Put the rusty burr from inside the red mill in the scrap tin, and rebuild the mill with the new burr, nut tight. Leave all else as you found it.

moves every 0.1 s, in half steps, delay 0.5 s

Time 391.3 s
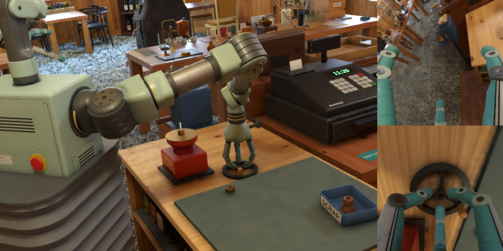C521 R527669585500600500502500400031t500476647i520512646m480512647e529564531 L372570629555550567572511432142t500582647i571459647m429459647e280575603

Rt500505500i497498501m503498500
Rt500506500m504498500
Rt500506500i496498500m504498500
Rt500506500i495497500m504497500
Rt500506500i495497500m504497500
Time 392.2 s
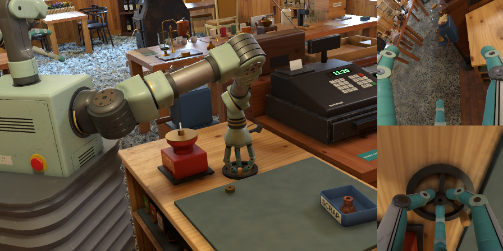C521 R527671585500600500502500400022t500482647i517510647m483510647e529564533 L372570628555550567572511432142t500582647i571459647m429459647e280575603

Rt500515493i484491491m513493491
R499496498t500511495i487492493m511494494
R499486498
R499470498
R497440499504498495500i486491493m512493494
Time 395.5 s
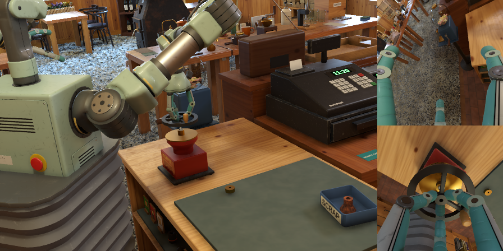C521 R480624593500600500550500413015t500486647i515509647m487508646e515538537 L372570628555550567572511432142t500582647i571459647m429459647e280575603

hold
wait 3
R496502497503500496500
R495508498504500495500
R495512498503500494500
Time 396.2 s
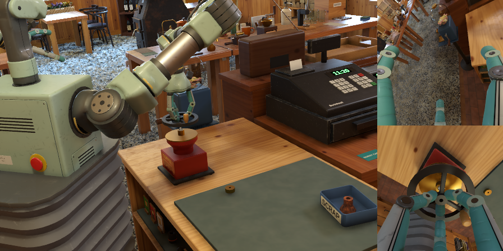C521 R481624593500600500550500413015t500486647i515509647m487508646e515538537 L372570628555550567572511432142t500582647i571459647m429459647e280575603

R496514497
hold
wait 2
R501498497
hold
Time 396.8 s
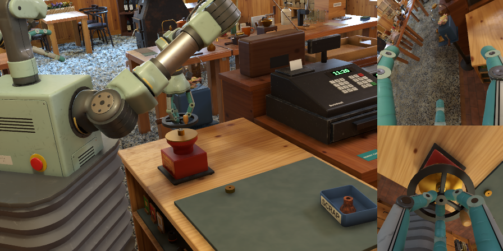C521 R480626593502600501550500413015t500486647i515509647m487508646e515538538 L372570628555550567572511432142t500582647i571459647m429459647e280575603

hold
R499508498
R499518498
R501526497t501513493i483487489m516493491
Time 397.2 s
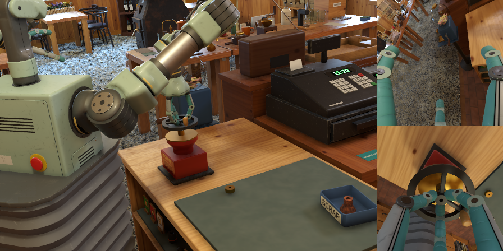C521 R480627593503600501550500413015t500486647i515509647m487508646e515538539 L372570628555550567572511432142t500582647i571459647m429459647e280575603

R501524497
R501516497
hold
hold
hold
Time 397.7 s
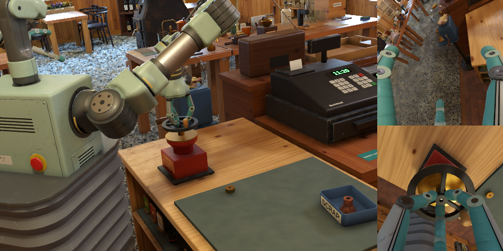C521 R480629593503600501550500413015t500486647i515509647m487508646e515539540 L372570628555550567572511432142t500582647i571459647m429459647e280575603

hold
Rt500506497i491494495m508496496
R501494497t500500501i499500500m501500500
R501478497t500499500i501501500m499501500
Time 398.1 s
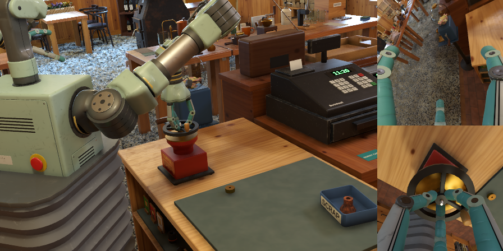C521 R480632593503600501550500413015t500486647i515508647m487508646e515541541 L372570629555550567572511432142t500582647i571459647m429459647e280575603

R500460496t500498500i502501500m498501500
R502438492502498499500t500497499i503501499m497502499
R508426485504494498500t500492499i506503499m493504499e502472461
R529432457509480495500t500490499i507504499m492504500
R550448428513460491500t500492500i505503500
R573470400517436484500
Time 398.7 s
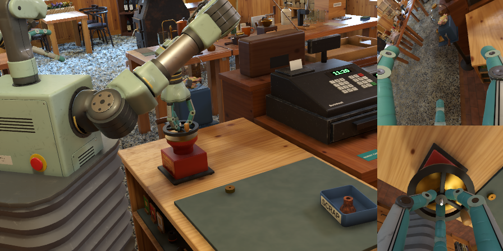C521 R480631593503600501550500413018t500484648i516510648m486509647e515540541 L372570629555550567572511432142t500582647i571459647m429459647e280575603

R584488382516414478500
R589504378508396473500
R587518379498386471500
R582532386488380473500e535556366
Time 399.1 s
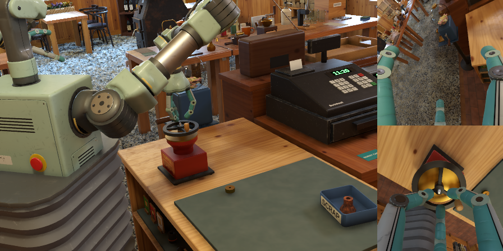C521 R481622591504600503552501415031t500477646i521512646m481512646e515536535 L372570629555550567572511432142t500582647i571459647m429459647e280575603

R577546393479376477500e528562383
R571564403472374486500e524568405
R567582412468374495500e520566428
R559604423468380504500e518566454
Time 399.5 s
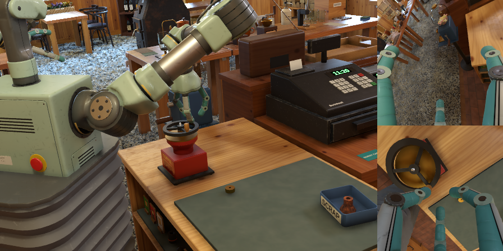C521 R494618576510599514581500441037t500473647i523513647m477513646e523537511 L372570628555550567572511432142t500582647i571459647m429459647e280575603

R550620437471386509500e519560481
R534624453476404510500e520556508
R522616468483426511500e518548522
R510594481490450507500
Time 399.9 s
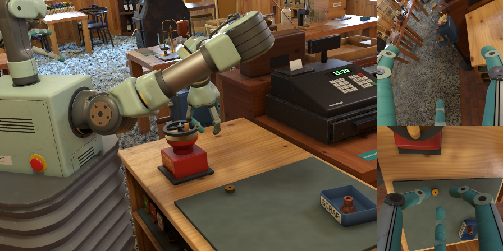C521 R506625559513598514599487501038t500473647i523513647m477514646e529546490 L372570628555550567572511432142t500582647i571459647m429459647e280575603

R505568488496470505500
R501538493
hold
R499504498500496500500
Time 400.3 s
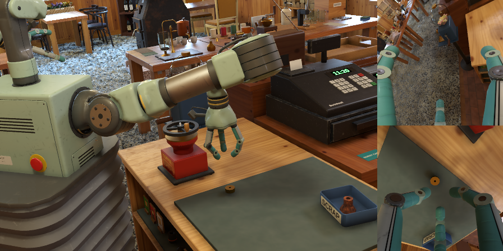C521 R514642549504600504580494559038t500473647i523513647m477514646e532556484 L372570628555550567572511432142t500582647i571459647m429459647e280575603

hold
hold
hold
R499514498
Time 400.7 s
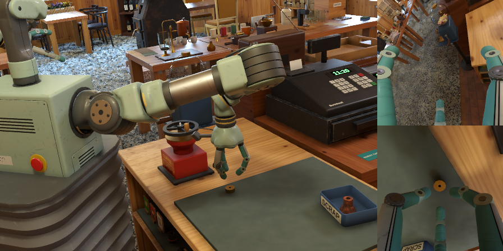C521 R516655547500600500565500576038t500473647i523513647m477514646e534562487 L372570629555550567572511432142t500582647i571459647m429459647e281575603

R497532499
R496552497
R496562497
R498556496
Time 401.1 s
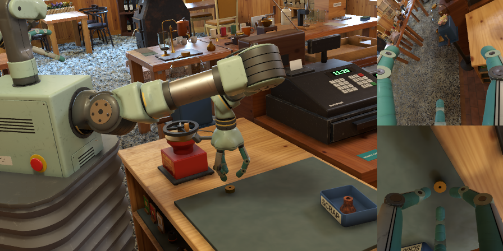C521 R516656547500600500564500577038t500473647i523513647m477514646e534562488 L372570628555550567572511432142t500582647i571459647m429459647e281575603

R498544496
R499526498
hold
hold
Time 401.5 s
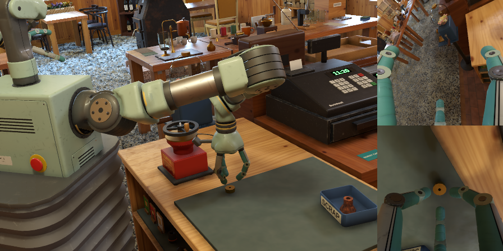C521 R516659547500600500564500577038t500473647i523513647m477514646e534564490 L372570628555550567572511432142t500582647i571459647m429459647e281575603

hold
hold
Rt500505500i496498500m503498501
hold
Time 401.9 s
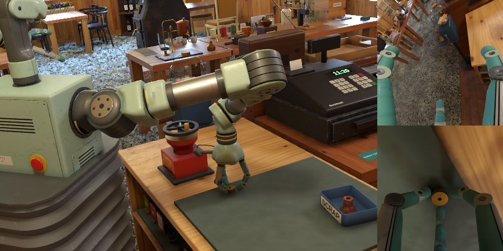C521 R516668547500600500564500577038t500473647i523513647m477514646e535567494 L372570628555550567572511432142t500582647i571459647m429459647e281575603

Rt500505500i495498500m504497500
Rt500505500i495497500m505497500
Rt500501500i495497500m505497500
Rt500499500i495497500m502499500
Rt500505498i496497497m505497497
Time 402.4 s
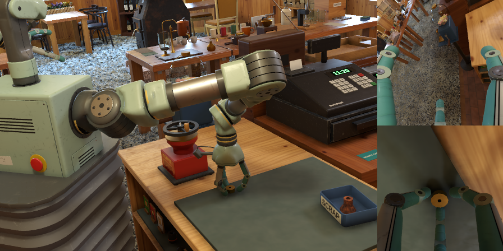C521 R516668547500600500564500577036t500474647i523513647m478513646e536567494 L372570628555550567572511432142t500582647i571459647m429459647e281575603

Rt500511496i490494494m511494494
R498496496t500512495i488494493m513493493
R499486498t500510496
R499470498i488493494
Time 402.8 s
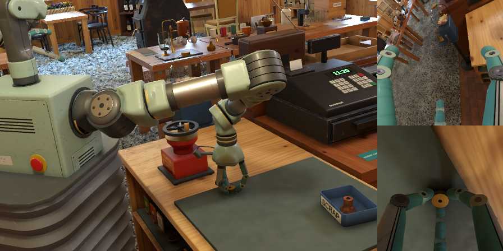C521 R516668547500600500564500577026t500478647i518510647m482511648e536567494 L372570628555550567572511432142t500582647i571459647m429459647e281575603

R497440499501498497500
R496410500504494495500e487462464
R489382506508486489500i487493494e482446462
R484364513511480483500t500511495i486492493m514493493e476430468
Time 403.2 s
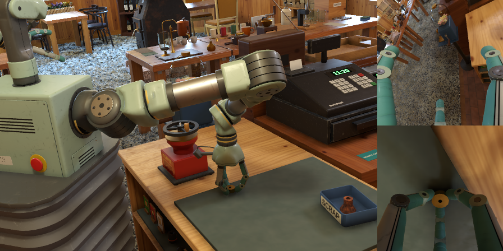C521 R516668547500600500564500577024t500480646i517510646m483510646e536567494 L372570628555550567572511432142t500582647i571459647m429459647e281575603

R476356522512472480500t500512495i484491492m516492492e470414486
R466356534513466477500t500513494i483490491e465404503
R455366551513462477500
R445378566514458479500
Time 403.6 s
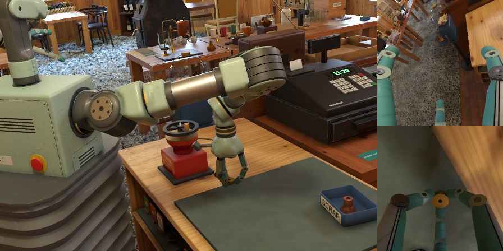C521 R516660547501600501563498578023t500480646i517510646m483510646e535564491 L372570628555550567572511432142t500582647i571459647m429459647e281575603

R434396581510456488500
R425414592504456495500
R418436605496456505500
R414454614490458510500
